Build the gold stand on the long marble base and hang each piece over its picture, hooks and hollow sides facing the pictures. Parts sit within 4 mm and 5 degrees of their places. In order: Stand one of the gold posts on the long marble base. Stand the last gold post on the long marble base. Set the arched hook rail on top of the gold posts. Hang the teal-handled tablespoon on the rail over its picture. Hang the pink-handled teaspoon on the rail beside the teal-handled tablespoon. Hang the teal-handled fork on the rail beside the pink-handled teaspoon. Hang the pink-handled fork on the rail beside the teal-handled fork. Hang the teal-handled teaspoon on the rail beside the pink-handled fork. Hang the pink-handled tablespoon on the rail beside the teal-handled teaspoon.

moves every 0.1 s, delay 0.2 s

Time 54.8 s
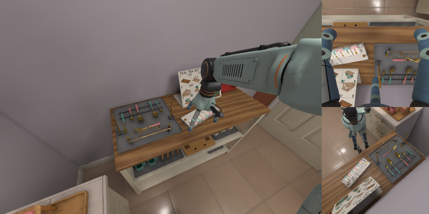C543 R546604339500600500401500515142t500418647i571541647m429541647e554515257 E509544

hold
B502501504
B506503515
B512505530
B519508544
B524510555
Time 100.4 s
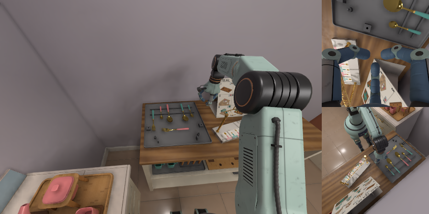C543 R572618385497600495512505599022t500481633i517510633m483509633e562540303 E497544

R484519512501473501500
R484518513501473501500
R484519513501473501500
R484519514502473501500
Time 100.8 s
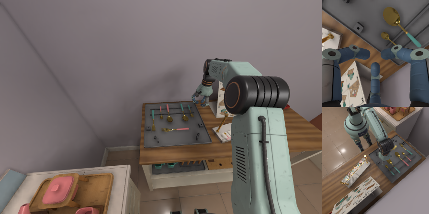C543 R565626390498600496471503596022t500481633i517510633m483509633e560545308 E497544

R484519514502473500500
R485520514502474500500
R485521515502474500500
R485522517502473500500
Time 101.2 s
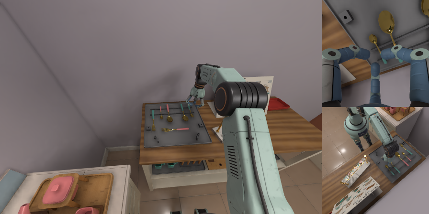C543 R559633395498600497439502579022t500481633i517510633m483509633e557553313 E497544

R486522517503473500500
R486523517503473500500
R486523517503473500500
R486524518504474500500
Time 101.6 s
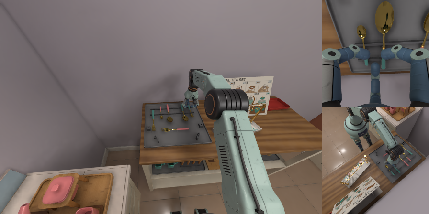C543 R552644403499600499410500543022t500481633i517510633m483509633e553563318 E497544

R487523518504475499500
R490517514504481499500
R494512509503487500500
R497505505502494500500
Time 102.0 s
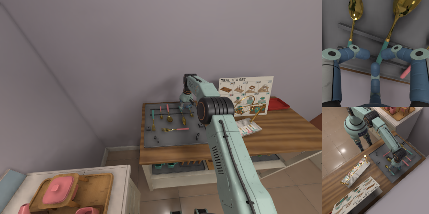C543 R545654411500600504400499505022t500481633i517510633m483509633e550576323 E497544

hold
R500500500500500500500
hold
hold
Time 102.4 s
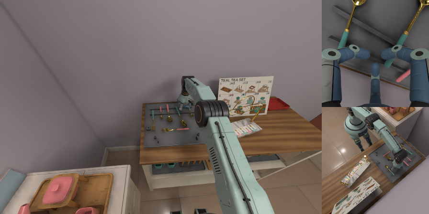C543 R544657413499600506400500493022t500481633i517510633m483509633e550579324 E497544

R496492497500499500500
R491486494500497500500
R483490488501493500500
R478499483501491500500
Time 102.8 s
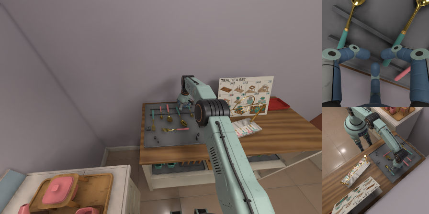C543 R543655412499600506400500492022t500481633i517510633m483509633e549578324 E497544

R482506486501493500500
R490511493
R496508498499499500500
R499503499
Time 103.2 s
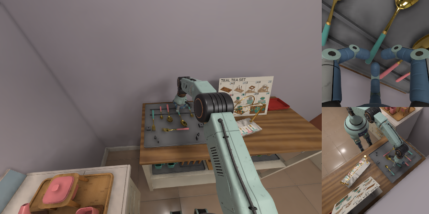C543 R535655407499600508402500481022t500481633i517510633m483509633e546567320 E497544

hold
hold
R501503497502499500500
R502507493503498501500
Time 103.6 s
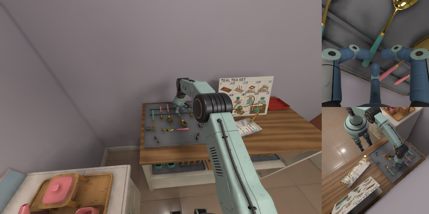C543 R534657406499600507402500481022t500481633i517510633m483509633e545567320 E497544

R503510490504497501500
R503512489504497501500
R502512493
R501510498
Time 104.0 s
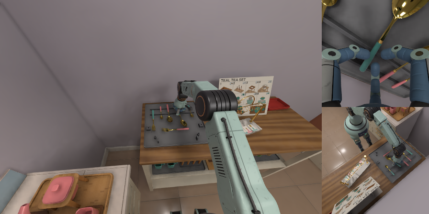C543 R535660403497599512403500477022t500481633i517510633m483509633e546563318 E497544

R500506500
hold
hold
Rt500506500i495497500m505498500
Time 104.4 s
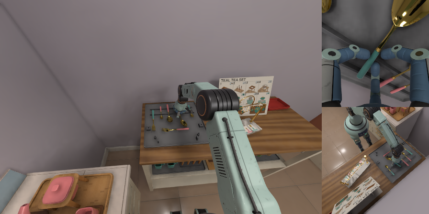C543 R535664402497599513403500477022t500481633i517510633m483509633e546562318 E497544

hold
Rm505497500
Rt500499499i495497499m505497499
R500500500i500500499m505496499
hold
